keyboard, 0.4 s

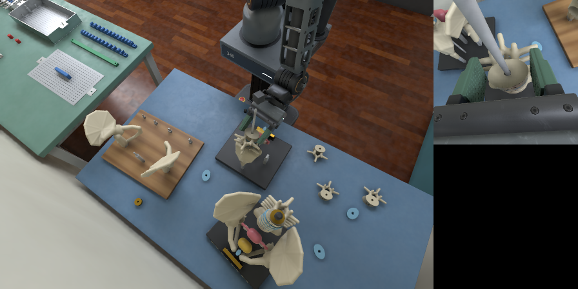R 63 600 299, -58 49 -65, -74 0 67, 58. Base. Camera 868, -7 91 41, 100 7 0

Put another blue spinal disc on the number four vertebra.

> d9 r9 w11
